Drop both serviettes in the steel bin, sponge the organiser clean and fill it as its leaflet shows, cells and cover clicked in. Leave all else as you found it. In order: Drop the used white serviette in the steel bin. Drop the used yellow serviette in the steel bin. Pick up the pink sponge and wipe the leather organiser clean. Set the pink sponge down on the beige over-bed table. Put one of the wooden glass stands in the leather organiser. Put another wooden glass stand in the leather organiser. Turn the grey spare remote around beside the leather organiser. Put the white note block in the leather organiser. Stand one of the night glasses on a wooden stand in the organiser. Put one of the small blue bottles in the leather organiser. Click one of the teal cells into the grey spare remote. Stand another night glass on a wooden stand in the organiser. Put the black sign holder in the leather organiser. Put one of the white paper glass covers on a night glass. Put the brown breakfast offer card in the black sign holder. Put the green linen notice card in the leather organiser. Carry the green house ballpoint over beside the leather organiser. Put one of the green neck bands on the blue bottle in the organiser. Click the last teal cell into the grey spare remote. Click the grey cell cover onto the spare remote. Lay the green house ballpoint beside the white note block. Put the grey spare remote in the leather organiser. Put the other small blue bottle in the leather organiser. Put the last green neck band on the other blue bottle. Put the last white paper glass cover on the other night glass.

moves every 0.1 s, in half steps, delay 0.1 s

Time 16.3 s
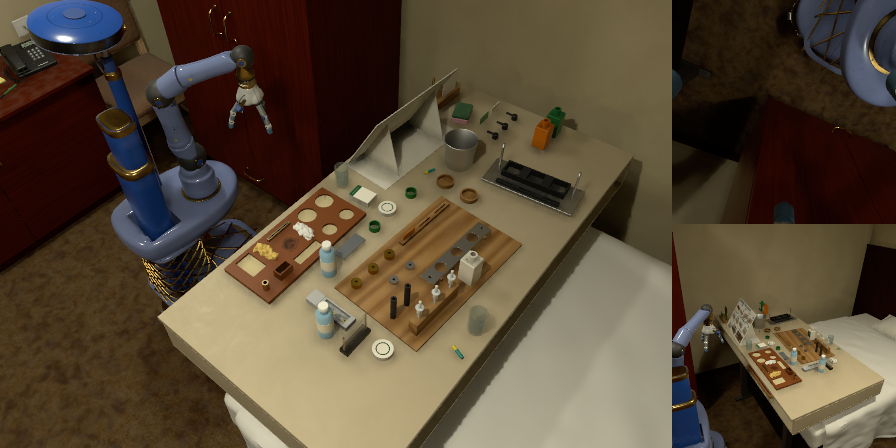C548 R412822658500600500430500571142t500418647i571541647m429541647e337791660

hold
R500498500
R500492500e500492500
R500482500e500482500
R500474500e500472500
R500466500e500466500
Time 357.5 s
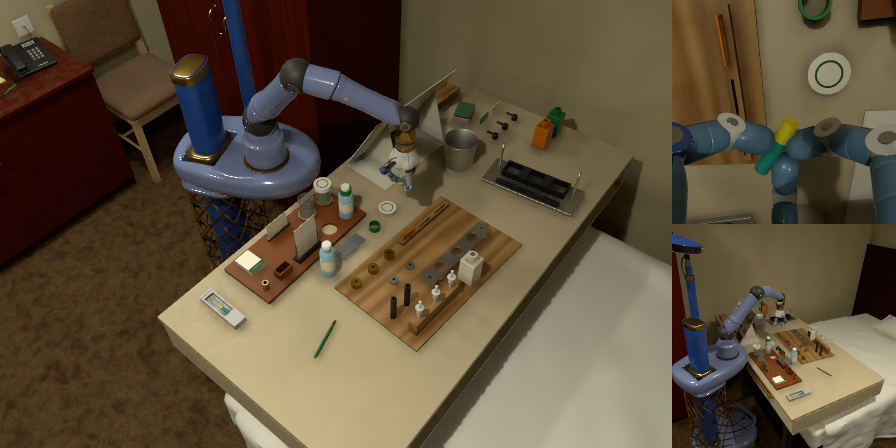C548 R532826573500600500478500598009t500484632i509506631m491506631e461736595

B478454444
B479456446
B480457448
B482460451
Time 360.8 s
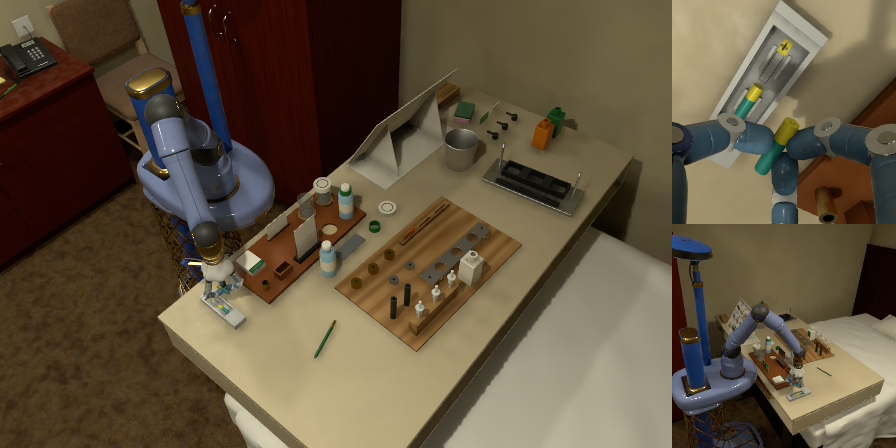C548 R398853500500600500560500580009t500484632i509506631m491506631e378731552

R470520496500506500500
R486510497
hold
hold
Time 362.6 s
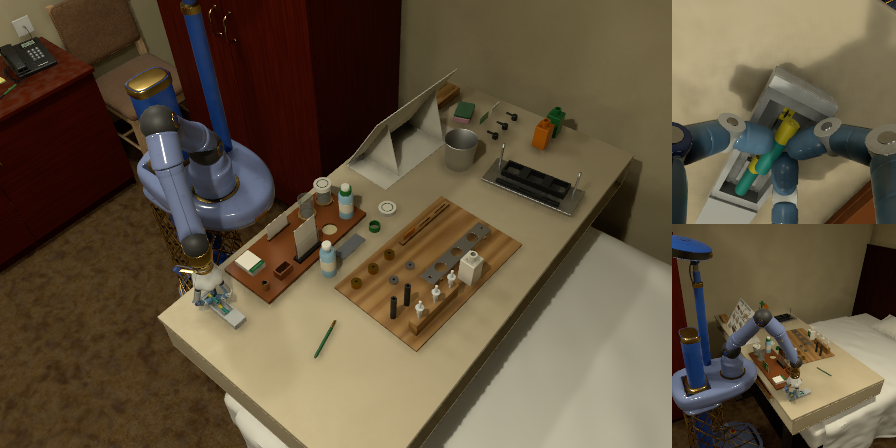C548 R391863501501600498568501573009t500484632i509506631m491506631e375735547

R500508500
R498508501
R500500500
R500498500
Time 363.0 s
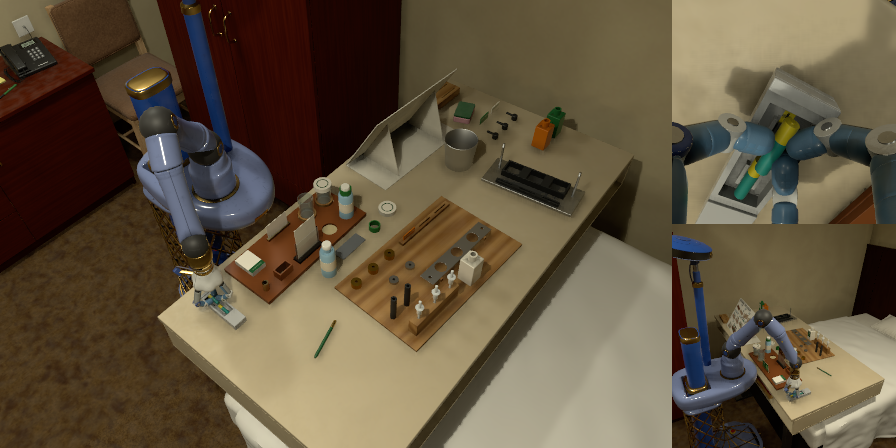C548 R391865501502600498568500573009t500484631i509506631m491506631e375735546

hold
hold
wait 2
Ri498498499m501499499
R498498501500502500500t500501500i499499500
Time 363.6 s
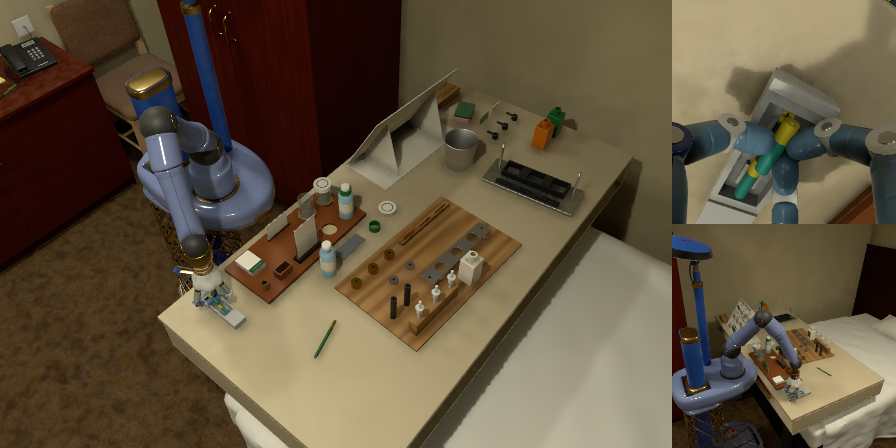C548 R391864501502600498568500573009t500484632i509506631m491506631e375735546

Rt500499500i501500500m499500500
R500498500t500499500i501501500m499501500
R500496500t500498499i502501499m498501500
R500492500t500501500i502500501m500499502
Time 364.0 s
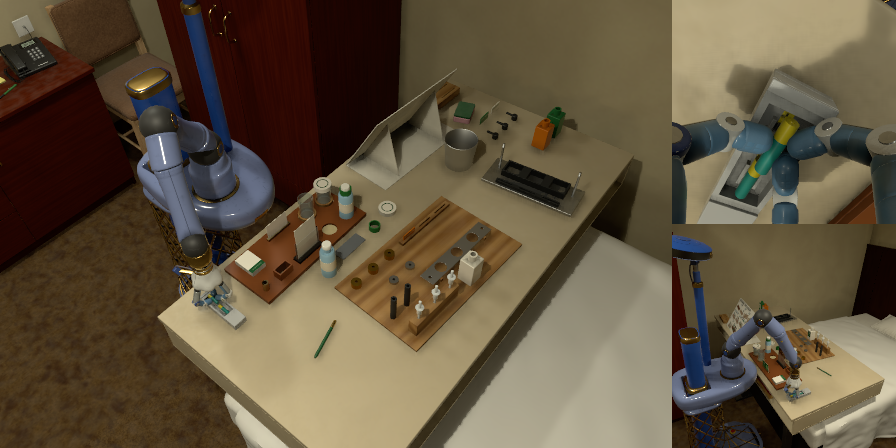C548 R390864501502600498569500573011t500483633i509506631m490507631e375735546

R500490500m502498502
R499490498501500502500t500501501i502500502
R498494496m504497500
R497496497503500501500m504497500
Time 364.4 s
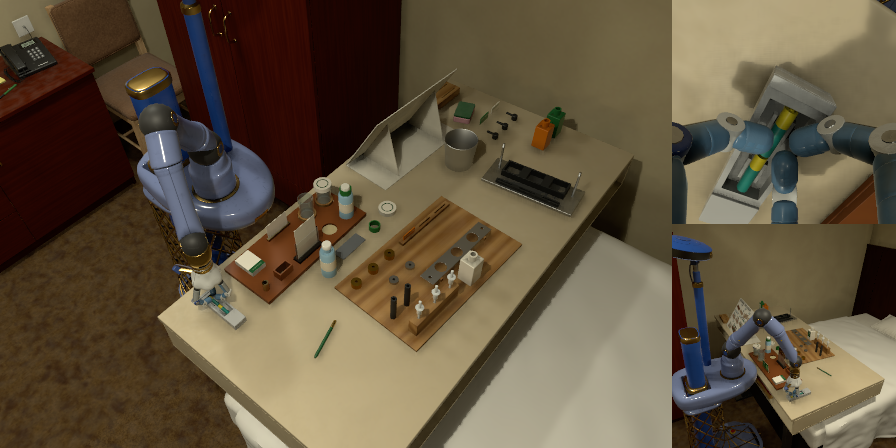C548 R390862501501600498569501573011t500483633i511506632m491506633e375734548

R495498498m504497500
R497500497t500504498i496498497m503498497
R496500495501500502500t500510494i488493491m510494491
R496502495t500505500i496498500m501499500
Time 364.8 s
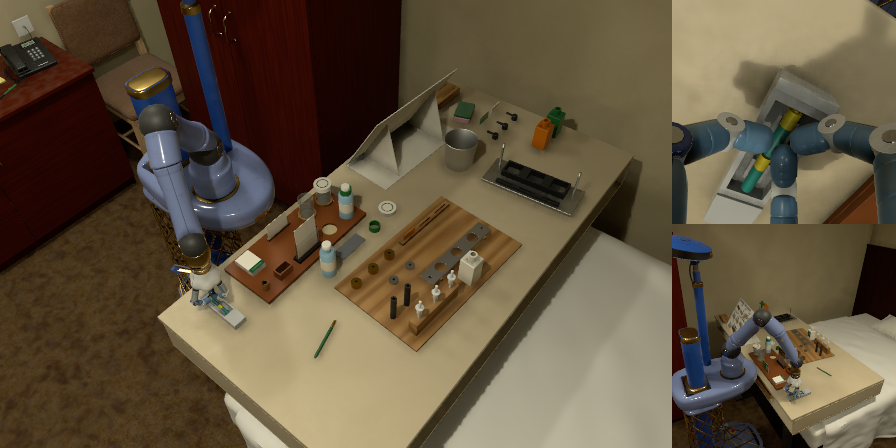C548 R390862500501600499569500573007t500484633i511506632m495503632e374734547

R499506498t500503502i498499502
R500512500t500503502i497499502
R500516500t500505500i496498500
R499516498t500506499i495498499m501500500
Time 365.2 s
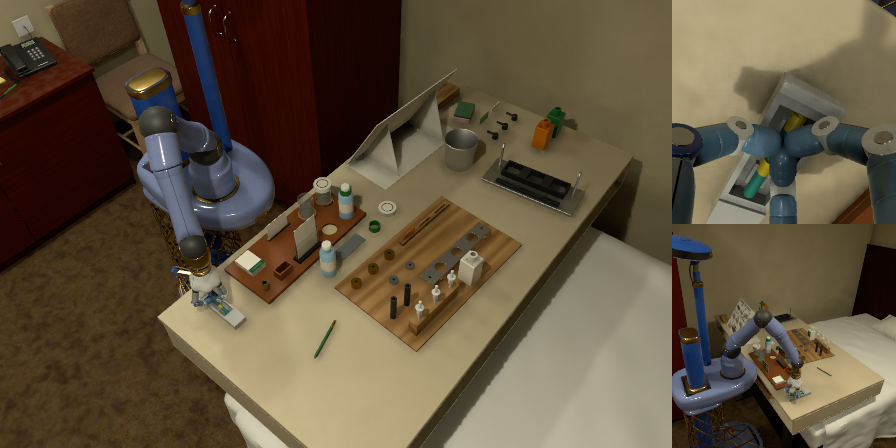C548 R389863499500600500569500573001t500489633i508504633m495502633e375735546

R500516500t500504499i497499499m501500499
R500520500t500506495i490495493m510495493
R501520502t500511491i483491486m517491486
Rt500514488i480489481m520489481
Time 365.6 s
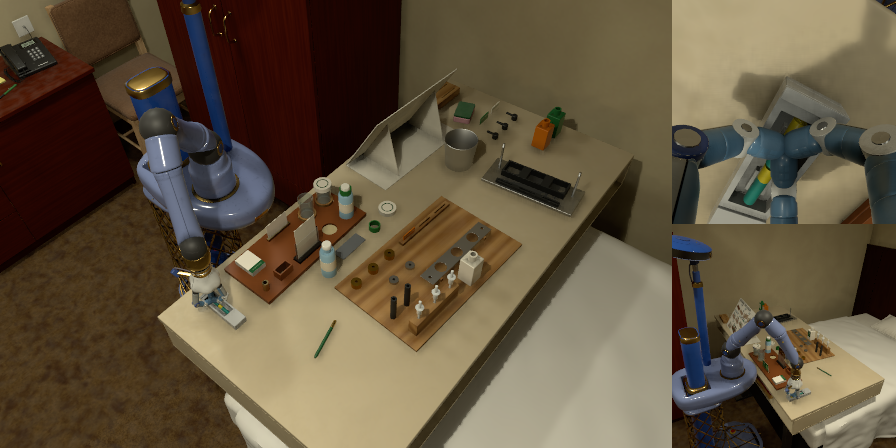C548 R389865499500600499569501573000t500493632i507504632m495503632e375736545

R500518500t500514489i480489482
Rt500514490i480490483
Rm520488483
R500512500
R500506500
R500496500
R502484499t500513490i481490483m519489483
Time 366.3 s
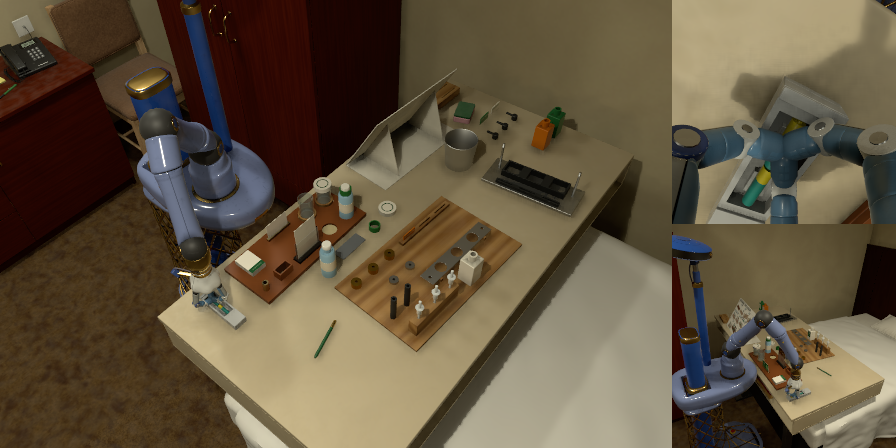C548 R389865499500600500569500573000t500493631i507503631m496503631e375736545

R505472502500504500500t500505499i490495494m510494494
R509466505500508500500t500483511i512508510m487508510
R517468510502514499500t500473514i526517513m470518514
R525472513502520499500t500472511i529518511m467519512
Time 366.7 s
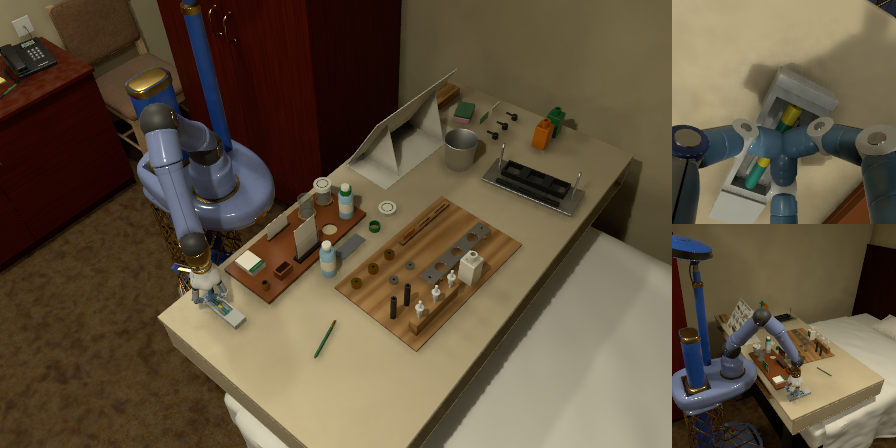C548 R390860500500600500571500571000t500490635i508503635m495503634e375733549

R533474516500526500500t500477505i523514506m476514506
R542472521501534502500
R556466528501544502500i505503501
R566460532500554500500
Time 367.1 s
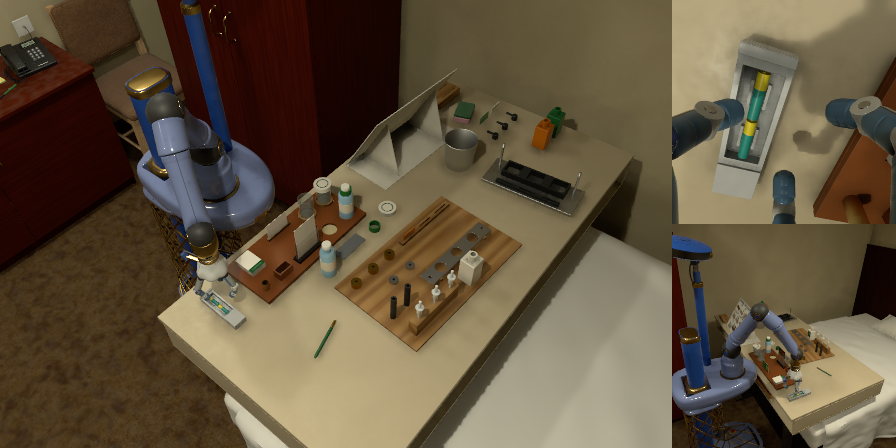C548 R397854503499600500583501555068t500459647i536521646m463521646e380729554

R576456539502562499500t500499500
R584452542502566499500
R586448541502568499500
R584448542502568499500
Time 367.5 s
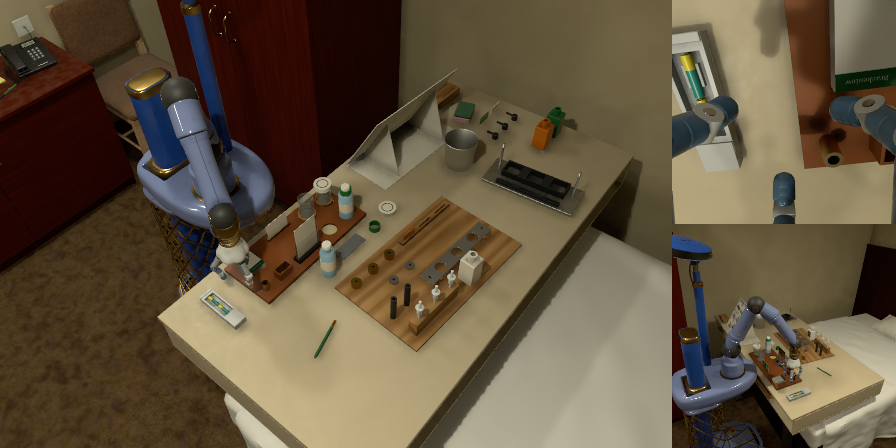C548 R413844511499600500599501514071t500456647i538522646m462522646e389724564

R586448541502570499500
R588448542502570499500
R587452545502570499500
R585458544500570500500
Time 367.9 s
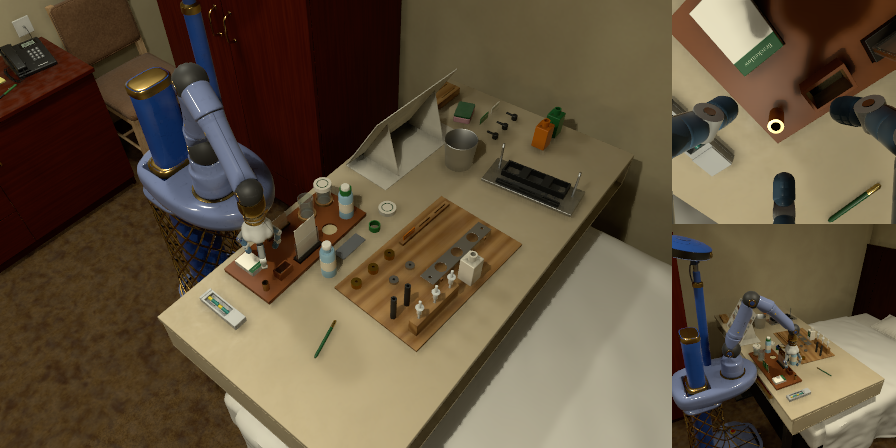C548 R431833520500600500593500463071t500456647i538522646m462522646e394721573

R586466541501570502500
R586472541502570499500
R583482540502568499500
R577490541502564499500
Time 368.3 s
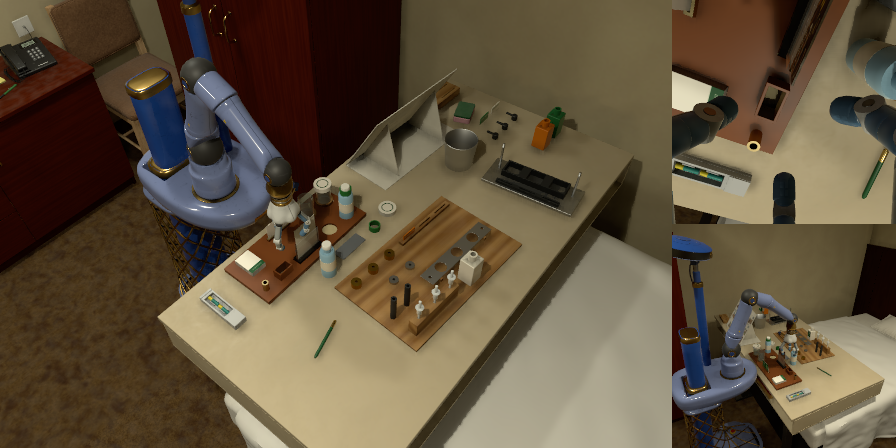C548 R450825529499600500562500422071t500456647i538522646m462522646e400721577

R572498536500560500500
R567506534500556500500
R561516530499550498500
R558528529499548498500
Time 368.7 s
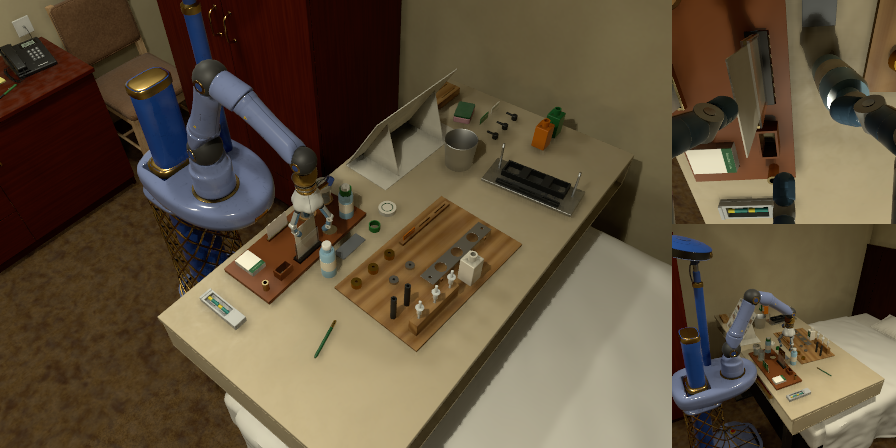C548 R466824537499600500522501402071t500456647i538522646m462522646e407723577

R562544532502550499500
R567556534502554499500
R575566537499560498500
R579572540499566498500
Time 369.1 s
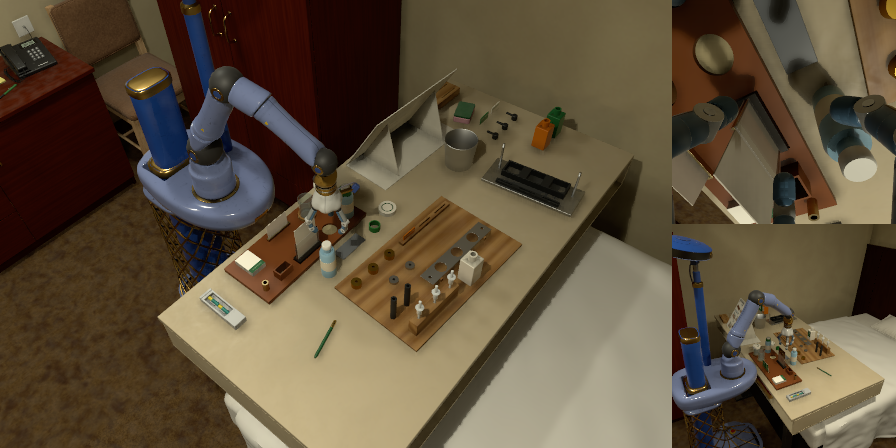C548 R479833543499600501484501401071t500456647i538522646m462522646e418728575

R573568538500562500500
R564560531500552500500
R545542524499538498500
R529526516499524498500
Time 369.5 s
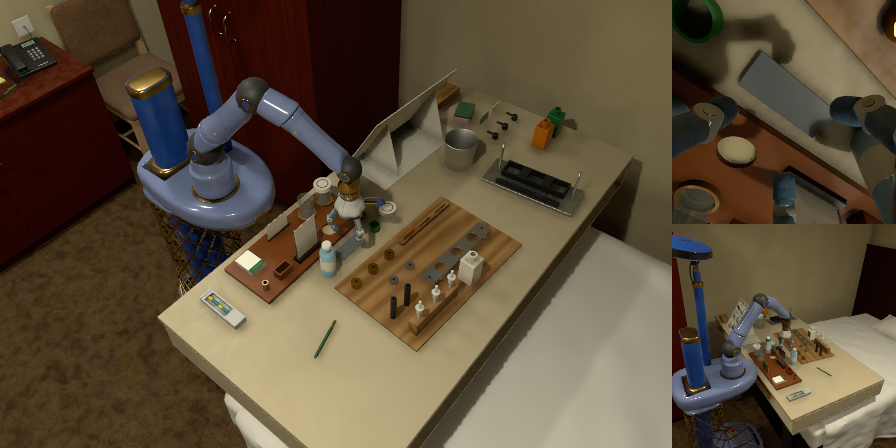C548 R495847551499600501443501418071t500456647i538522646m462522646e434738576

R513512505499512498500
hold
R500500500
hold
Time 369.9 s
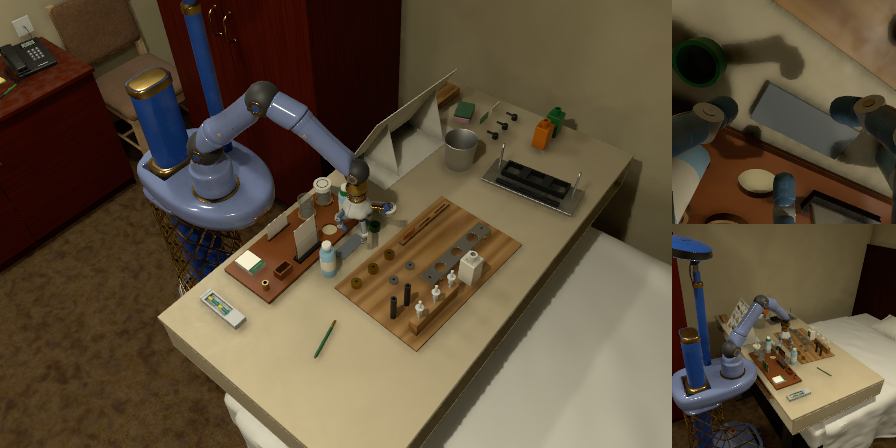C548 R499851553500600501434501425071t500456647i538522646m462522646e438741578

R500502500
R495516498
R491532493497500499500
R491542493
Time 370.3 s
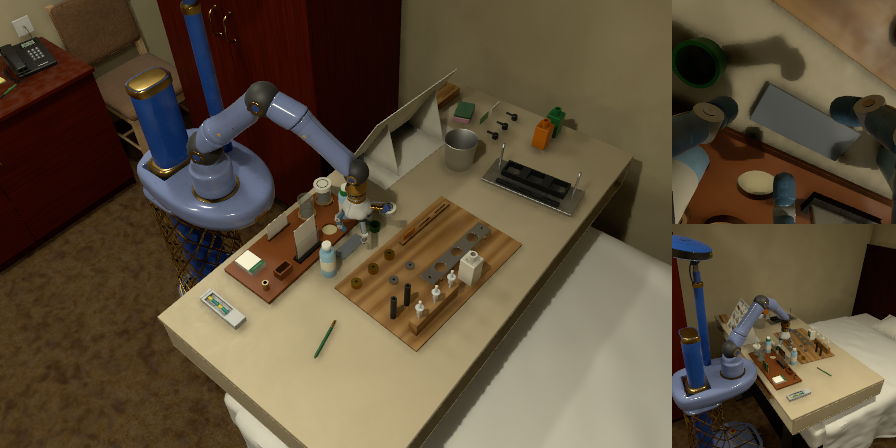C548 R499852553500600501434501425071t500456647i538522646m462522646e438741577

R491546495
R494540496
R497528497
R498520501
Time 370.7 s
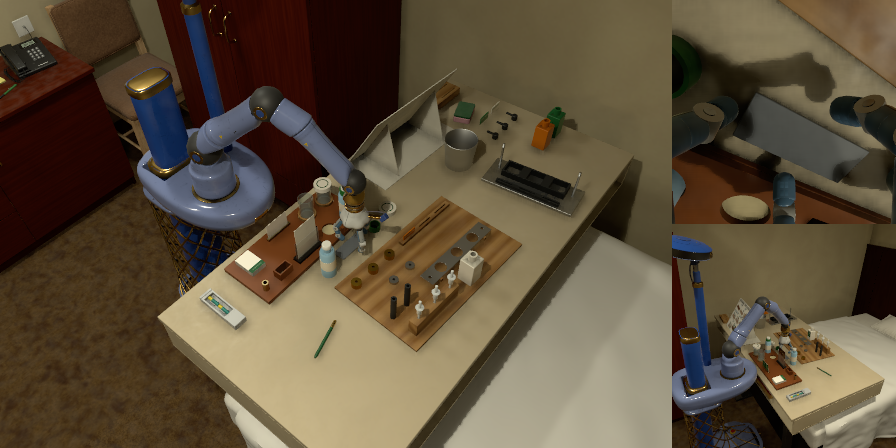C548 R497861552500600500434500425071t500456647i538522646m462522646e441744576

R500512500
R505506496e502506490
R509502492
R513500490
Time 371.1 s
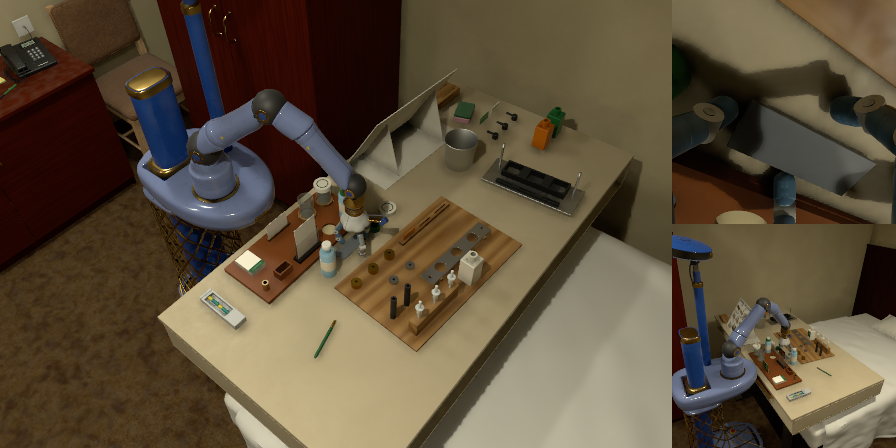C548 R497864552500600500434500425071t500456647i538522646m463522646e442746575

R513498490t500503497i498499497m502498497
R509498496t500503499i496498499m504497499
R503498503t500511498i486492497m514492497
R500502509t500519495i477486492m523487492
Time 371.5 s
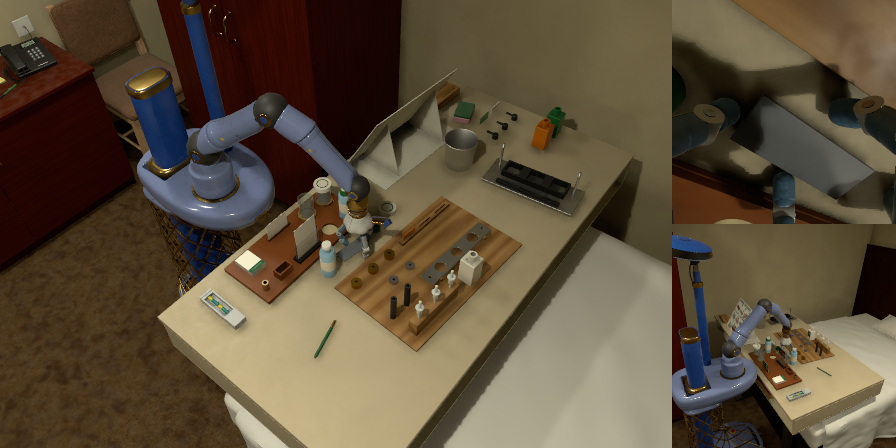C548 R500864550500600500434500425067t500459645i536521645m464520645e443748574

R498504512t500499499i502501500m498501500
Rt500497500i503502500m497502500
Rt500495501
Rt500500499i499500499m501500499
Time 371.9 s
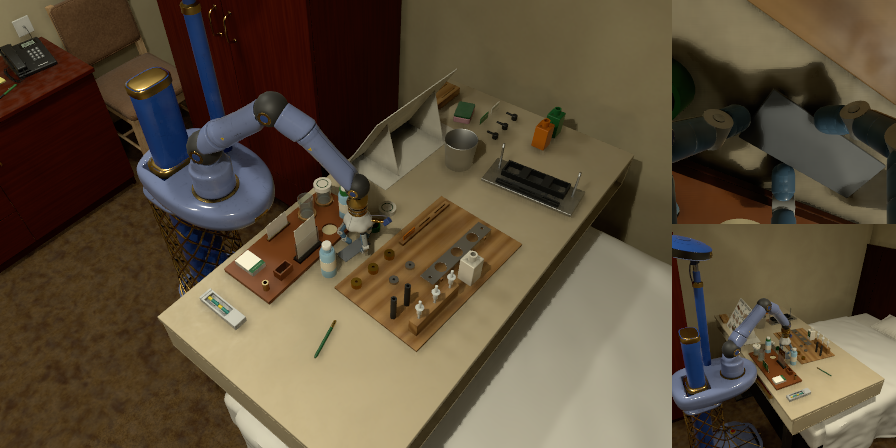C548 R500865552500600500434500425053t500464644i529517643m471516643e443747575

Rm501500499
hold
Ri499500499m500500499
hold
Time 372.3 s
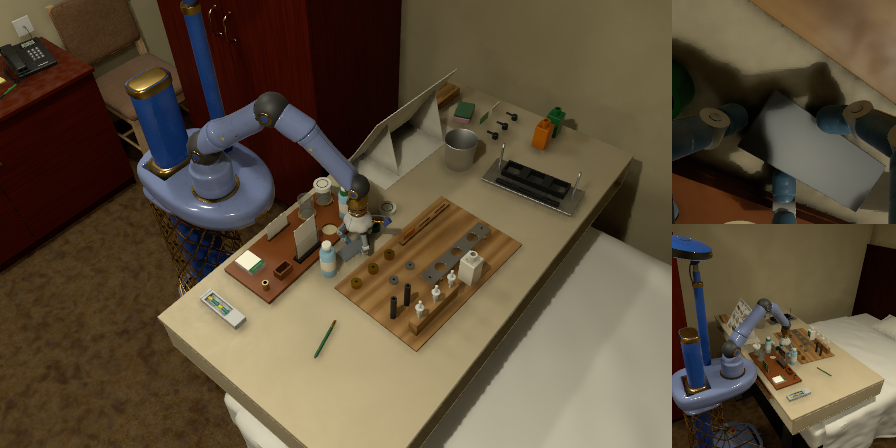C548 R500865552500600500434500425052t500464643i529517642m472517642e443748574

Rt500501499
Ri500500499m500500499
hold
R498502501t500496499i507503500m494503500
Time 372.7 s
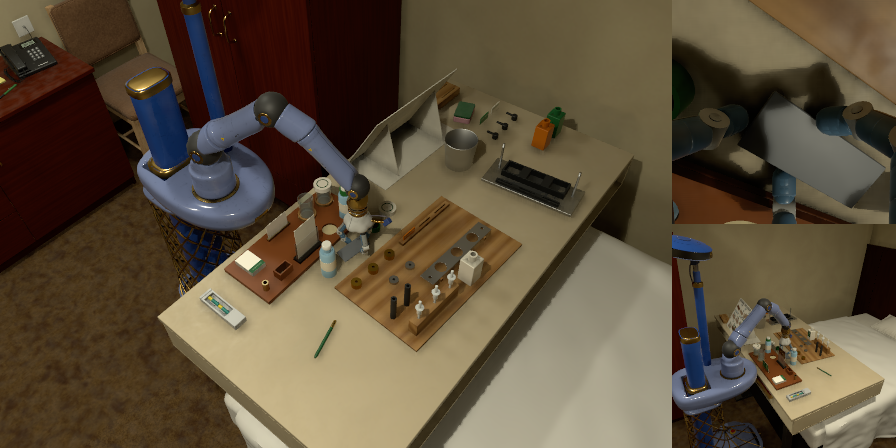C548 R500865552500600500434500425051t500465642i528517642m472517642e443748574

Ri506503500
R500500500
hold
hold
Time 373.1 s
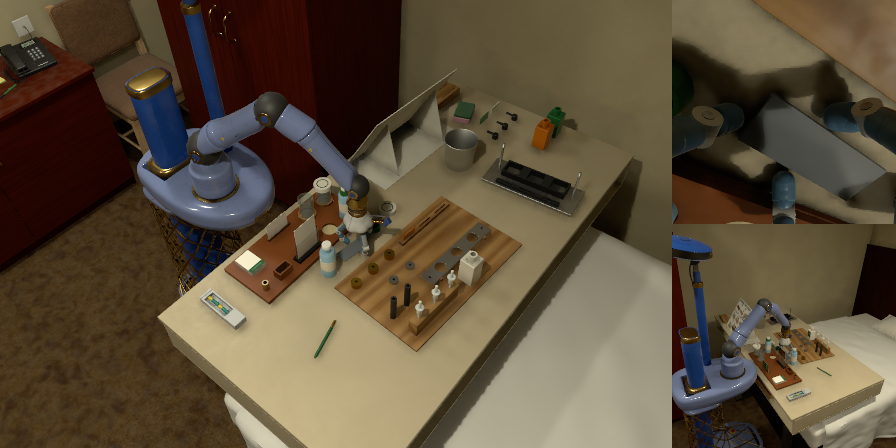C548 R500865552500600500434500425061t500461641i534519641m467519641e444748574

R500500500501504502500
R502500499501510502500i499500499m501500499
R503502497500514500500t500504495i496498494m504498494
R501504497500516500500t500505494
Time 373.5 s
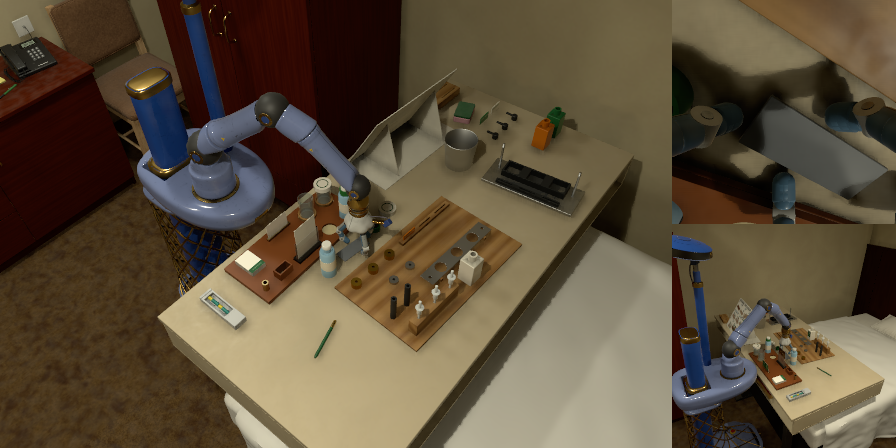C548 R500865551500600500430500428061t500461641i533519641m467519641e444748575

R501506497500512500500i497498495m503498495
R501508497500506500500
R500506500t500501501i497498499m503498499
R500504500t500497504i500500499m500500499
